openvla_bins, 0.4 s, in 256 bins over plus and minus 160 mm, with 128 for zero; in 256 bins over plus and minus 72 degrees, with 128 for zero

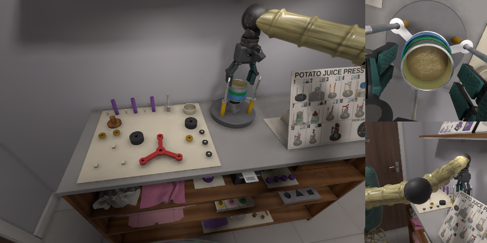R 246 -176 718, 0 76 65, -99 7 -9, 85. Base. Head -3 41. Camera 526, 0 -75 -66

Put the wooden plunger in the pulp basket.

116 97 98 128 128 128 193 128 128 128 128 128
